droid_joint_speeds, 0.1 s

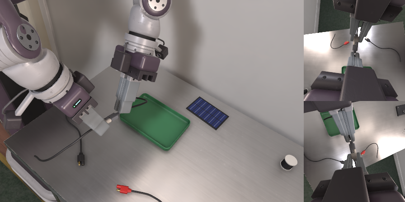R joints -4 6 83 61 -115 -18 40, 481 -94 1002, 35 31 -89, 94 -16 31, 16. L joints -13 28 60 61 71 33 -155, 490 -27 1005, 15 -57 -81, -94 17 -30, 3. Torso joints 866. Camera 723 -283 1427, -35 55 -76, 79 60 7

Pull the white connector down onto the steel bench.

[0.04, -0.02, 0.01, 0.01, 0.00, -0.02, -0.04, 1.00, 0.00, -0.03, 0.06, -0.02, 0.08, -0.02, -0.08, 1.00, 0.000]
